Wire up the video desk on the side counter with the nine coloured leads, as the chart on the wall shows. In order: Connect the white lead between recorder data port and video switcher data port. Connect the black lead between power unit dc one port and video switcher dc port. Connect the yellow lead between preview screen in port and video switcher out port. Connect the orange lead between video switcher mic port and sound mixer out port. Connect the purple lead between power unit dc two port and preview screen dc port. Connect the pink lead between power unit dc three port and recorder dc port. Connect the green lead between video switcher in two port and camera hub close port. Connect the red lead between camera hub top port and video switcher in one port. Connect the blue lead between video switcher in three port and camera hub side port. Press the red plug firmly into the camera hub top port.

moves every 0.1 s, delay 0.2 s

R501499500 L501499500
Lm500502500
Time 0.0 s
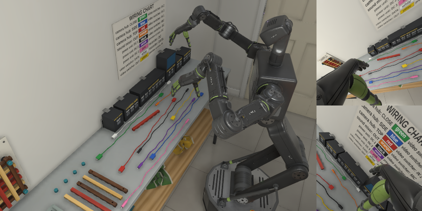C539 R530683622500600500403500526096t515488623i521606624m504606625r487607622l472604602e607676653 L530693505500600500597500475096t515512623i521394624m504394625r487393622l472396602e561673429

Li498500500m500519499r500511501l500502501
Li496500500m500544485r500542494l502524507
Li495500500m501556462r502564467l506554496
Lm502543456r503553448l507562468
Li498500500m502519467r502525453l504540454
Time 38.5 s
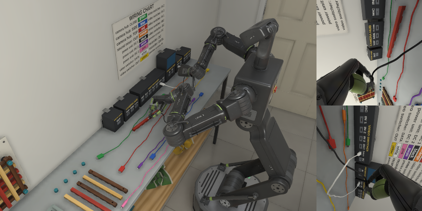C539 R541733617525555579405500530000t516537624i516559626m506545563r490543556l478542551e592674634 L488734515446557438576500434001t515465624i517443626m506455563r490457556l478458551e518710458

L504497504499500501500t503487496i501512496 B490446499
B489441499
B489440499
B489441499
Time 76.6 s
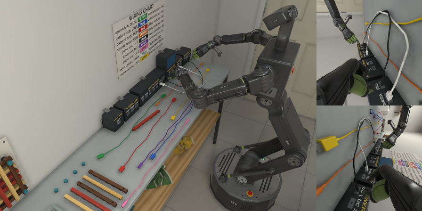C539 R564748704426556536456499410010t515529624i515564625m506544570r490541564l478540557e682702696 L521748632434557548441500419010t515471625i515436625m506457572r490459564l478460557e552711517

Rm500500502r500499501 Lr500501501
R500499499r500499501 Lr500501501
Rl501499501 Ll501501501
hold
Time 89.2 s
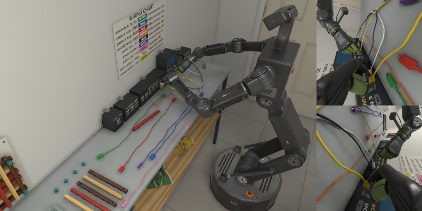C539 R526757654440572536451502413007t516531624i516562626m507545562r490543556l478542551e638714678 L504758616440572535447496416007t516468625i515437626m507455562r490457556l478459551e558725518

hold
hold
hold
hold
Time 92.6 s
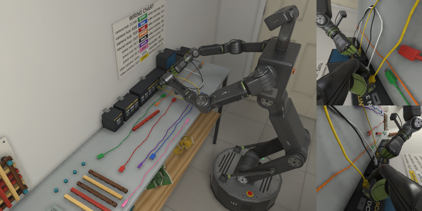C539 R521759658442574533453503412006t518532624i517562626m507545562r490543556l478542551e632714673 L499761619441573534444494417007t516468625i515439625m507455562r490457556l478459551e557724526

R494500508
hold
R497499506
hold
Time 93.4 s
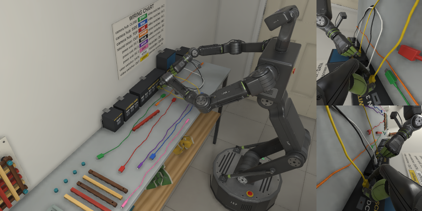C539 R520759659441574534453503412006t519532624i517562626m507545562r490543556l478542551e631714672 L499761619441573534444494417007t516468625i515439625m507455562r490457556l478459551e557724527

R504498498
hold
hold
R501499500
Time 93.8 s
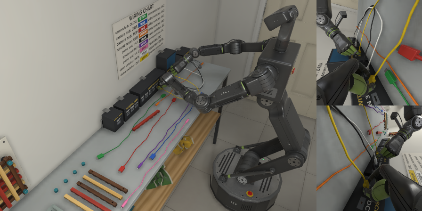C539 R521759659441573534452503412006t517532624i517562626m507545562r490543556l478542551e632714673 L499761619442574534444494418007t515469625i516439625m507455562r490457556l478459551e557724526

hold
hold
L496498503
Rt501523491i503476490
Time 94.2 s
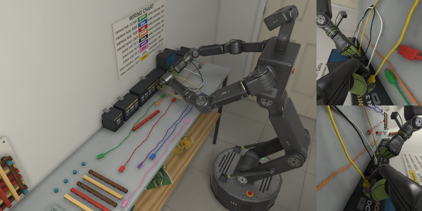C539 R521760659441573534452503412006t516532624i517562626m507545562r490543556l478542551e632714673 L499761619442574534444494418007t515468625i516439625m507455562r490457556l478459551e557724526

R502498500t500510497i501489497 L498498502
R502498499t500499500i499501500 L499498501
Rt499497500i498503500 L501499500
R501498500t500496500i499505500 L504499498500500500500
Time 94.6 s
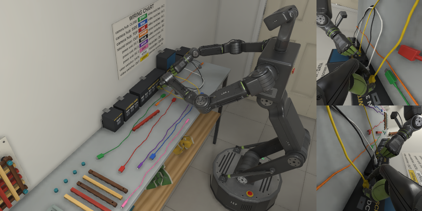C539 R521759659441573534452503412008t517531624i518563626m507545562r490543556l478542551e633714673 L499761619441573534444494417007t515468625i516439625m507455562r490457556l478459551e557724526

Rt499495500i499505499m500499504r500498503l501498502 L505499498
R501498500m500499506r500497504l500499502 L505499497t503473489i505526489
Ri499501499m500501507r500498507l500499504 L505498498t502481494i503518494
Rt499499500i499500500m500500506l500499503 Lt502487496i502513496
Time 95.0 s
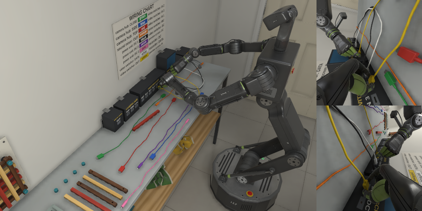C539 R520759659441573534452503412015t516526624i516568625m507544566r490541558l478541552e633714673 L500761619442574534444494418006t512468624i515438625m507455562r490457556l478459551e557724524

Rm500500506r500499504l501497504 L502499500
Rm500499504r500500502l501498503
Rr500500502l501499504 Lt503486496
Rr500500502
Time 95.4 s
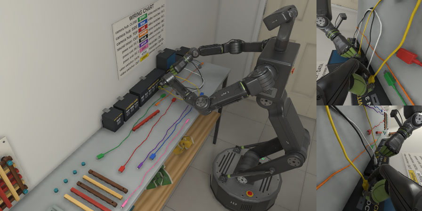C539 R520759659441573534452503412016t515525624i515568625m507544573r490540564l479539557e633714673 L501761618441574534444494417007t512468624i515438626m507455562r490457556l478459551e557725523

Rm499500501
Rr500500501
hold
hold
L501498500502498498500
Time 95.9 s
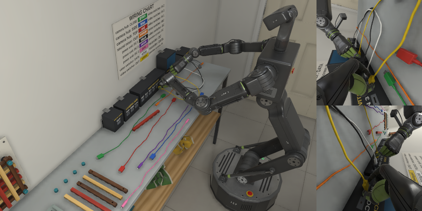C539 R520759659441573534452503412016t515525624i515568625m506543574r490540566l479539559e633714673 L501761618442574534444494417007t513468624i515438626m507455562r490457556l478459551e557725523

L501498500504495496500
L502498499505494496500
L502498499505495497500
L501499500503497498500
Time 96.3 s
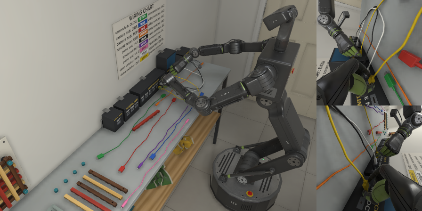C539 R520759659441573534452503412016t515525624i515568625m506543574r490540566l479539559e633714673 L501761618443575535449500414007t513468624i515438626m507455562r490457556l478459551e558726522

L501499500
hold
hold
Lt503486496
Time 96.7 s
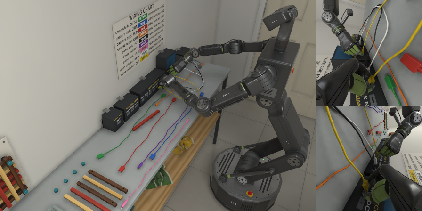C539 R520759659441573534452503412016t515525624i515568625m506543574r490540566l479539559e633714673 L501761618444575535451504413007t513468624i515438626m507455562r490457556l478459551e558727522

hold
hold
L500498500499499500500
L499498500
L498499501
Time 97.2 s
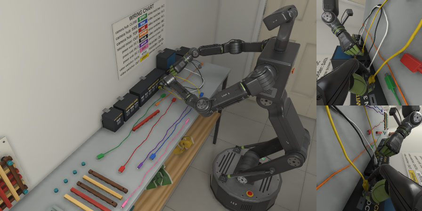C539 R520759659441573534452503412016t515525624i515568625m506543574r490540566l479539559e633714673 L501761618443575535451504413007t514468624i515438625m507455562r490457556l478459551e558726522

L497499502
L497498503
L498498503
L497499502t502484495i502515495
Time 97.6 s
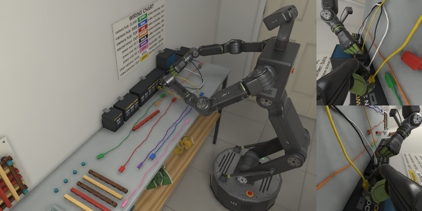C539 R520759659441573534452503412016t515525624i515568625m506543574r490540566l479539559e633714673 L499761619443575534452503412007t514468624i515438625m507455562r490457556l478459551e558726523

L496499501t502482494i503518494
L496498501t501479493i503520493
L496498501500499501500t500477492i504523491
Lt500474490i505526489
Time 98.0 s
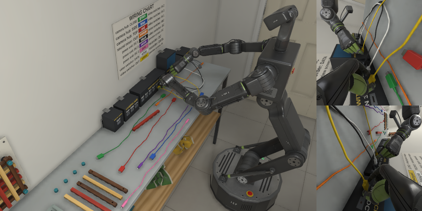C539 R521759659441573534452503412016t515525624i515568625m506543574r490540566l479539559e633714673 L499761619444575534451503413007t516468624i515438625m507455562r490457556l478459551e558726525

L496499500t500472489i505529488
hold
hold
Li504529487
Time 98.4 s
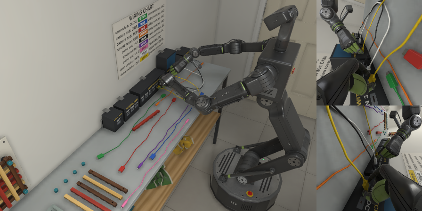C539 R521759659441573534452503412016t515525624i515568625m506543574r490540566l479539559e632714673 L499761620443575534452503412006t517467624i516437626m507455562r490457556l478459551e558726525

hold
hold
L496498500
L494498500
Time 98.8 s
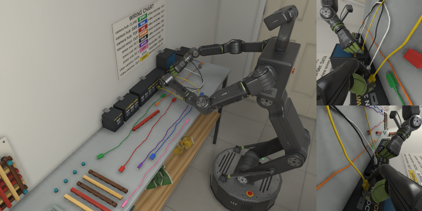C539 R521759659441573534452503412016t515525624i515568625m506543574r490540566l479539559e632714673 L499761620443575534452503412006t516467624i515437626m507455562r490457556l478459551e558726525

L493497500
L491498501
L490499502
L490499501t501472488i505528487
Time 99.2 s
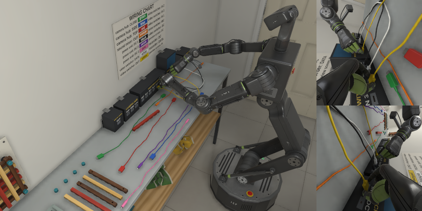C539 R521759659441573534452503412016t515525624i515568625m506543574r490540566l479539559e632714673 L498760620444575534451503413006t517467624i515437626m507455562r490457556l478459551e557725526

L489499501
hold
hold
hold
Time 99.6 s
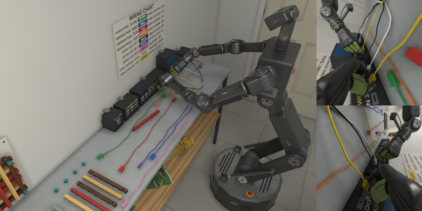C539 R521759658441573534452503412016t515525624i515568625m506543574r490540566l479539559e632714673 L497760620444575534452503413005t518466624i518437626m507455562r490457556l478459551e557725528

hold
L497499499
L500499498
L502499498
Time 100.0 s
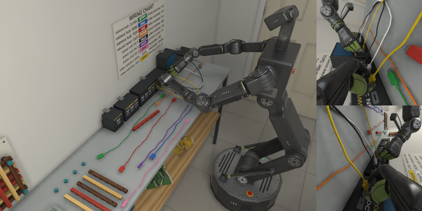C539 R521759658441573534452503412016t515525624i515568625m506543574r490540566l479539559e632714673 L497760620444576534451503413006t517466624i518437625m507455562r490457556l478459551e557725528

L504499497
L504498497
Lt504475490i503526489
L503498498t505473489i503529488
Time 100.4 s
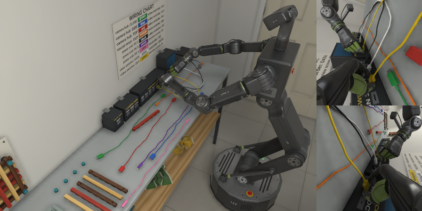C539 R520759659441573534452503412016t515525624i515568625m506543574r490540566l479539559e633714673 L497760620443575534452503412006t515466624i517437625m507455562r490457556l478459551e557725525

hold
L502498499
hold
hold
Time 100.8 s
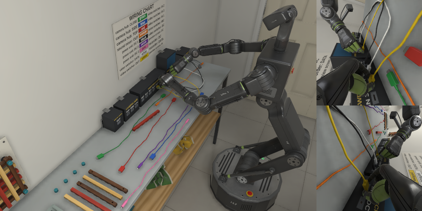C539 R520759659441573534452503412016t515525624i515568625m506543574r490540566l479539559e633714673 L497760620443575534452503412006t515466624i516437626m507455562r490457556l478459551e557725525

hold
Lt505476491i503525490
L502498498t502490497i501511497
L502499498t500501500i499499500
Lt499503500i497497500
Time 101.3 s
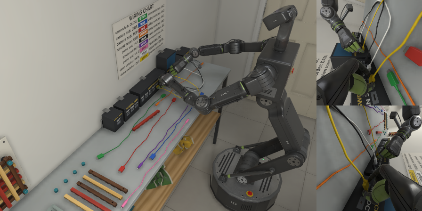C539 R520759659441573534452503412016t515525624i515568625m506543574r490540566l479539559e633714673 L497760620443575534452503412006t516466624i520437626m507455562r490457556l478459551e557725525

R502497499 L503496499t500505500i499496500
R504493498 L504492498t500507500i499495499m500501504r500502504l500501503
R511486494 L509485495i498497499m500501506r500501504
R518480490 L517479491t500503500i498499499r500502507l501502506
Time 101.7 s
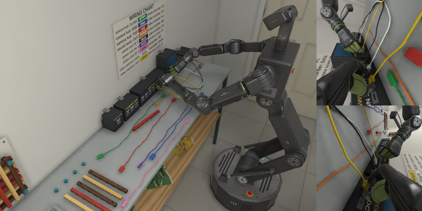C539 R521759658441573534452503412016t515525624i515568625m506543574r490540566l479539559e633713674 L498759619443575534452503412012t515470624i517433626m507455562r490457556l478459551e557725524

R525476485 L525475486i499501500m499500506l500501503
R529476482 L529473483m499500506r500500504
R525481485 L524478486m500500502r500500502l500500502
R517488490 L516487491m500500502r500500502
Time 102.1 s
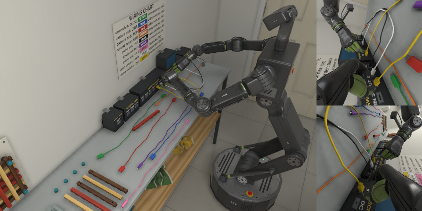C539 R527751655441573535452503412016t515525624i515568625m506543574r490540566l479539559e638711679 L504752616443575533452503412016t515475624i515431625m507456568r490459562l479461556e557724517

R508495495 L507494496m500500502
Lm500500502r500500502l500500502
R501499500 Lm500500502r500501501
hold
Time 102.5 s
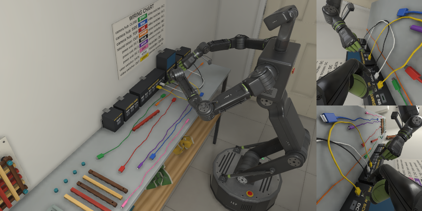C539 R535746650441573535452503412016t515525624i515568625m506543574r490540566l479539559e643710683 L512746611443575533452503412016t515475624i515431626m506456573r490459565l478461558e558723510

L502498500l501500501
L502498500
B497503500
B490510500
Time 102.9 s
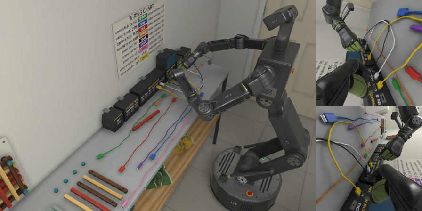C539 R535746650441573535452503412016t515525624i515568625m506543574r490540566l479539559e643710683 L511746611443575534452503412016t515475624i515431626m506456574r490460566l478461559e558723510

B482518501
B479520501
R502497494 B485514501
hold
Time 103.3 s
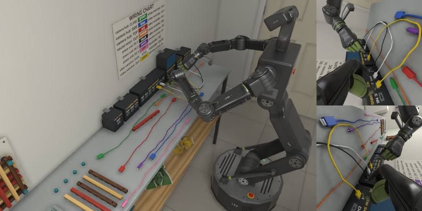C539 R537746644441573534452503412016t515525624i515568625m506543574r490540566l479539559e645709674 L513746605443575533452502412016t515475624i515431626m506456574r490460566l479461560e560723500

hold
hold
hold
hold
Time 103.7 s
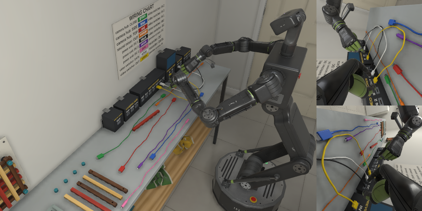C539 R538745638441573535452503412016t515525624i515568625m506543574r490540566l479539559e646710672 L514745599443575534452503412016t515475624i515431626m506456574r490460566l479461560e561723499

hold
hold
hold
hold
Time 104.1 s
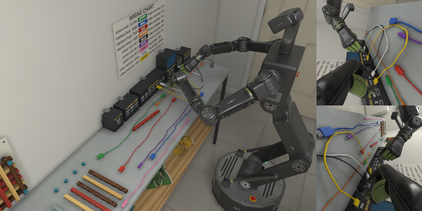C539 R538746639441573535452503412016t515525624i515568625m506543574r490540566l479539559e646710673 L514746600443575533452503412016t515475624i515431626m506456574r490460566l479461560e561723499

hold
R504499504500503500500t500502500i500497500 L501499499500498500500t500497499i500504499
R508499508500506500500t501510498i501490498m500500498r500500498l500501499 L499499498500495500500t501489498i501511497m500500498r500499498l500500498
R512500515499510500500t500504499i500496499m501500500r500501500l500501500 L497500497500491500500t500497499i500504499m499500500r500499500l500501500
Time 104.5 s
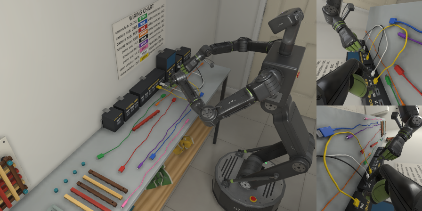C539 R537746640441573535452503412016t515525624i515568625m506543574r490540566l479539559e646710673 L514746601443575533453503412016t515475624i515431626m506456574r490460566l479461560e561723499

R515500523499514500500t501512497i501488497m500500498r500500498l500501498 L496500497500487499500t501490498i501510498m500500498r500499498l500500498
R516501527499517500500t499500500i500499500m500500501r500500501l500500501 L495501497500485499500t499503502i499497502m500500501r500500501l500500501
R517502527499518500500t500509498i501491498m500500498r500500498l500500499 L495501498500484499500t500495499i500504499m501500500r500501500l500499500
R517501527499518501500t499493502i499506502m500500502r500500501l500499501 L494501497500484499500t499505501i499496501m500500502r500501502l500500501
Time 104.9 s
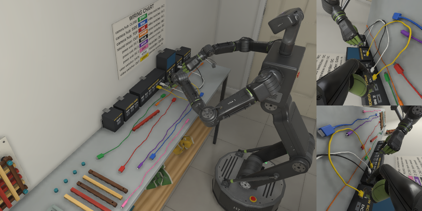C539 R543746648449574544437502422002t516534622i516559624m506543573r490541565l479540558e652712675 L512746599439576524467503406003t516466623i516440624m506456573r490459565l479461558e561724499

R517501527499518500500t500495502r500500501 L494500496500484499500i500497501r500500501
R517501528499519500500 L494500496500484500500t500504501
R517501528499519500500 L494501497499484500500
R517501528499518500500 L494502497499484499500
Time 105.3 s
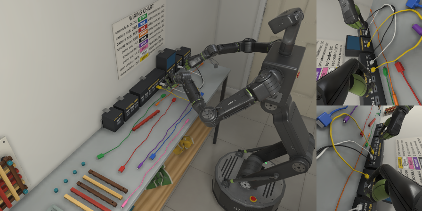C539 R549747659460574554420501440005t515532624i516561625m506543574r490540565l478539559e657714677 L509747597437577511488504401006t515469623i515438625m506456574r490460566l479461559e562726501

R517501528499518500500 L493501496500484499500
R517501528499518500500 L493501496500484499500
R517501528499518500500 L494501496499484499500
R517501529499518500500 L493501496499484499500
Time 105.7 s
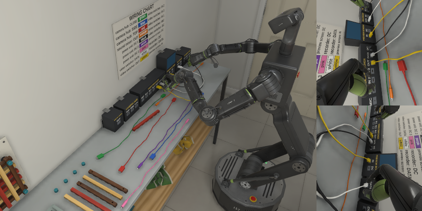C539 R557748672477576561406499465009t515529624i515563625m506543575r490540566l478539559e662716678 L506748595437577495513503401009t515470624i516436626m506456574r490460566l479461559e563728506

R517501528499518500500e503498502 L493501497500484500500
R516500528499518500500 L493501497500484500500
R516500529499518500500 L493501496499484499500
R517501529499518499500 L493500496499485499500
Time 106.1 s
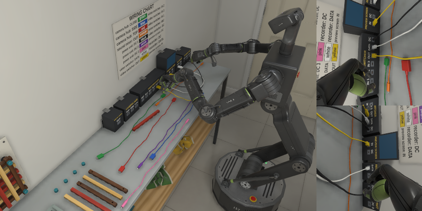C539 R565749685494577563400499492009t515529624i515563625m506543575r490540566l478539559e665717679 L502749593441578479536503407009t515470624i516436626m506456574r490460566l479461559e563730512

R516501529499518499500 L493501496500485499500
R516501528499518500500 L493502496500484499500
R516503528500518500500 L493503496500485500500
R516508527500516500500 L493508496500487500500
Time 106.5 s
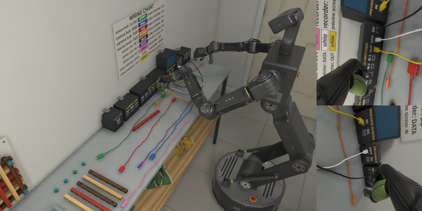C539 R574750700514579560403499523009t515529624i515563625m506543575r490540566l478539559e666717679 L499750591451579464560501420009t515470624i516436626m506456574r490460566l479461559e564730522

R515514525499513500500 L493514495499489499500
R514518523500510500500 L494519496499491500500
R512521519500508500500 L496521497500493500500
R509516513500506500500 L497518497500495500500
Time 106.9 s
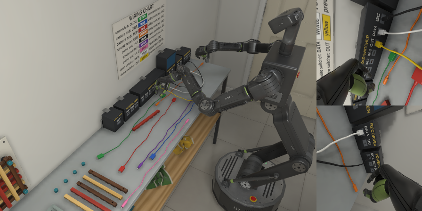C539 R581755712527580554410500545009t515529624i515563625m506543575r490540566l478539559e667718678 L495755589459579455574500433009t515470624i516436626m506456574r490460566l479461559e565730528

R506510508500504500500 L498511497500497500500
hold
R501500500
hold
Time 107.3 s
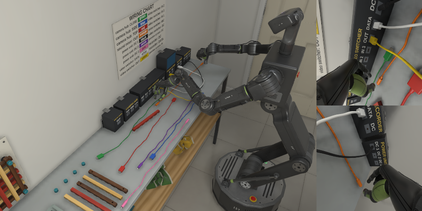C539 R585762717531580552414500552009t515529624i515563625m506543575r490540566l478539559e667720678 L494762588463579452579500438009t515470624i516436626m506456574r490460566l479461559e566732529

hold
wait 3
R500498498 L500499498
L500499498500499500500
R500498498
